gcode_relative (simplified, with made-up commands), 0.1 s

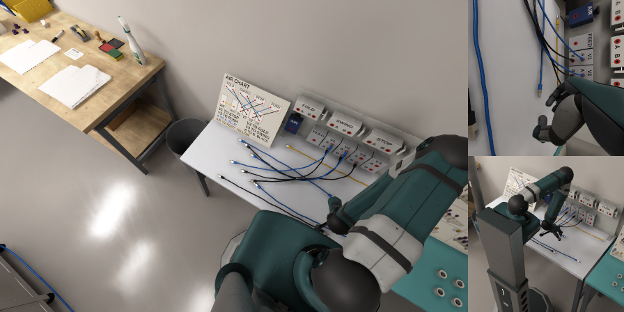R 376 -111 933, 11 -55 -83, 89 43 -17, 12, tips 17 27 106, 17 66 108, 6 43 74. Base. Camera -6 205 1846, 38 22 -90, 50 -86 0

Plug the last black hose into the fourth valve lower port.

G91 G1 X-19.9 Y-5.6 Z-6.6 A1.6 B-1.7 C-4.9 S12.3
